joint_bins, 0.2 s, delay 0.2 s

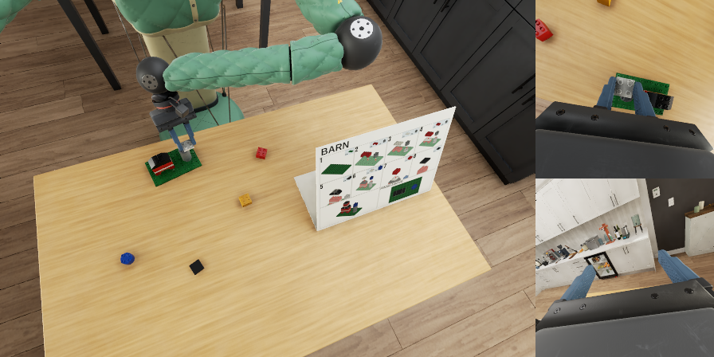R joints 55 57 -9 131 46 -76 -136, 688 -381 677, 99 15 -7, 13 -98 -14, 110. L joints 84 14 -103 124 -128 96 120, 556 -120 112, 47 6 -88, 13 -99 0, 31. Torso joints 679. Camera 1038 -110 857, -35 21 -91, 39 92 6

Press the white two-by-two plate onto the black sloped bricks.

129 128 127 128 128 127 128 255 126 117 129 117 129 129 128 43 128
